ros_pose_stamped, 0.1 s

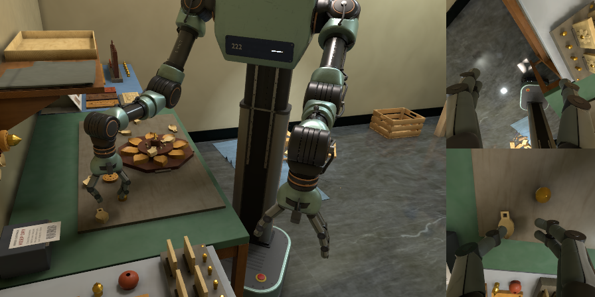R 544 -322 76, -1 0 -100, -76 65 1, 45, tips 0 -32 145, 12 31 147, -12 31 147. L 656 237 191, 0 0 -100, 0 -100 0, 126, tips 0 75 145, 12 -74 147, -12 -74 147. Base. Camera 1271 262 720, -84 -27 -47, -33 94 5
right_pose: {position: {x: 0.5437, y: -0.3218, z: 0.0756}, orientation: {x: 0.421, y: -0.907, z: -0.002, w: 0.003}}
right_gripper: {position: 0.0455}
right_thumb: {thumb_x: 0.0000, thumb_y: -0.0317, thumb_z: 0.1454}
right_index: {index_x: 0.0115, index_y: 0.0309, index_z: 0.1466}
right_middle: {middle_x: -0.0115, middle_y: 0.0309, middle_z: 0.1468}
left_pose: {position: {x: 0.6563, y: 0.2371, z: 0.1906}, orientation: {x: -1.000, y: 0.000, z: 0.001, w: 0.001}}
left_gripper: {position: 0.1261}
left_thumb: {thumb_x: 0.0000, thumb_y: 0.0751, thumb_z: 0.1454}
left_index: {index_x: 0.0115, index_y: -0.0741, index_z: 0.1465}
left_middle: {middle_x: -0.0115, middle_y: -0.0741, middle_z: 0.1465}
base: {forward: 0.0000, left: 0.0000, turn_left: 0.000}

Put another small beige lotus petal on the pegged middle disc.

right_pose: {position: {x: 0.5801, y: -0.3294, z: 0.0641}, orientation: {x: 0.405, y: -0.914, z: 0.002, w: -0.001}}
right_thumb: {thumb_x: 0.0000, thumb_y: -0.0319, thumb_z: 0.1454}
right_index: {index_x: 0.0115, index_y: 0.0312, index_z: 0.1466}
right_middle: {middle_x: -0.0115, middle_y: 0.0311, middle_z: 0.1467}
left_pose: {position: {x: 0.6563, y: 0.2372, z: 0.1904}, orientation: {x: -1.000, y: 0.000, z: 0.001, w: 0.001}}
base: {forward: -0.0003, left: 0.0001, turn_left: 0.000}
